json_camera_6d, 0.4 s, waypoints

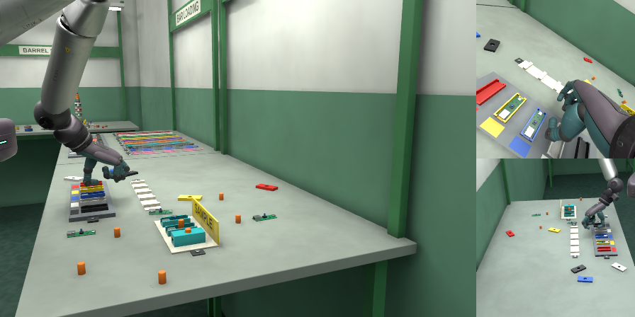R -345 70 1032, -7 93 37, 87 -12 48, 24, tips 17 20 106, 16 73 108, 7 43 71, -10 40 61, -22 40 55. Base. Camera 302, -1 -98 -19
{"arm": {"position": [-0.345, 0.070, 1.032], "rotation": [-0.494, -0.354, 0.794, 0.866, -0.122, 0.484], "gripper": 0.024, "thumb": [0.017, 0.020, 0.106], "index": [0.016, 0.073, 0.108], "middle": [0.007, 0.043, 0.071], "ring": [-0.010, 0.040, 0.061], "little": [-0.022, 0.040, 0.055]}, "base": [0.000, 0.000, 0.000]}

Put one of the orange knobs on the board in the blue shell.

{"arm": {"position": [-0.176, 0.070, 1.014], "rotation": [-0.653, -0.254, 0.714, 0.756, -0.154, 0.636], "gripper": 0.023, "thumb": [0.017, 0.020, 0.106], "index": [0.017, 0.074, 0.108], "middle": [0.007, 0.044, 0.074], "ring": [-0.010, 0.040, 0.064], "little": [-0.021, 0.039, 0.059]}, "base": [0.000, 0.000, 0.000]}
